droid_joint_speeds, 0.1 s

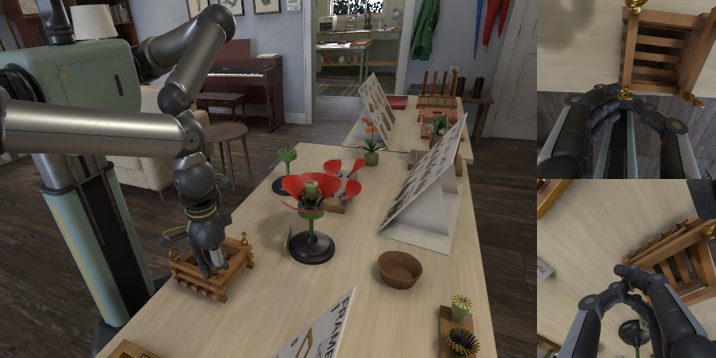R joints 97 31 -112 92 -71 5 4, 561 -179 107, 1 1 -100, -84 54 0, 0, tips 0 0 143, 23 -8 143, 0 13 147, -23 -7 142. L joints 110 -1 -119 102 -57 14 -82, 441 -44 133, 0 0 -100, -5 -100 0, 17, tips 0 18 145, 23 -16 147, 0 -17 147, -23 -16 146. Torso joints 743. Base. Camera 919 -588 607, -39 79 -48, 91 41 -7

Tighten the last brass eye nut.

[0.04, -0.03, -0.09, 0.03, 0.06, 0.01, -0.61, 1.00, 0.000, -0.040, 0.020, 0.000, 0.000, 0.000, 0.000, 0.036, 0.015, 0.000, 0.000, 0.000, -0.17, 0.09, 0.19, -0.03, -0.23, -0.11, 2.04, 0.86, 0.000, 0.000, 0.000, 0.000, 0.000, 0.000, 0.000, 0.000, 0.000, 0.000, 0.000, 0.000, 0.003, 0.000, 0.000, 0.00]
